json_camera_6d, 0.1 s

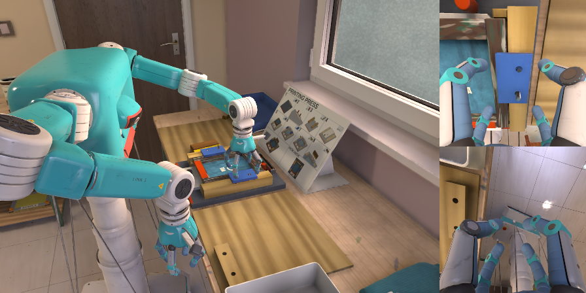R -88 257 750, 3 88 48, -97 -9 22, 40, tips 0 -27 123, 27 0 123, 0 27 123, -27 0 123. L 78 71 1130, 3 88 48, 89 19 -41, 89, tips 0 51 123, 51 0 123, 0 -51 123, -51 0 123. Base. Camera 703, -3 -88 -48
{"right": {"position": [-0.088, 0.257, 0.750], "rotation": [-0.235, 0.472, -0.850, -0.972, -0.085, 0.221], "gripper": 0.040, "thumb": [0.000, -0.027, 0.123], "index": [0.027, 0.000, 0.123], "middle": [0.000, 0.027, 0.123], "ring": [-0.027, 0.000, 0.123]}, "left": {"position": [0.078, 0.071, 1.130], "rotation": [0.457, -0.442, 0.772, 0.889, 0.195, -0.415], "gripper": 0.089, "thumb": [0.000, 0.051, 0.123], "index": [0.051, 0.000, 0.123], "middle": [0.000, -0.051, 0.123], "ring": [-0.051, 0.000, 0.123]}, "base": [0.000, 0.000, 0.000]}

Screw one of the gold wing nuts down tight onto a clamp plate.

{"right": {"position": [-0.088, 0.257, 0.750], "rotation": [-0.235, 0.472, -0.850, -0.972, -0.085, 0.221], "gripper": 0.041, "thumb": [0.000, -0.026, 0.123], "index": [0.027, 0.000, 0.123], "middle": [0.000, 0.027, 0.123], "ring": [-0.027, 0.000, 0.123]}, "left": {"position": [0.078, 0.069, 1.130], "rotation": [0.454, -0.439, 0.776, 0.891, 0.193, -0.412], "gripper": 0.084, "thumb": [0.000, 0.047, 0.123], "index": [0.047, 0.000, 0.123], "middle": [0.000, -0.047, 0.123], "ring": [-0.047, 0.000, 0.123]}, "base": [0.000, 0.000, 0.000]}
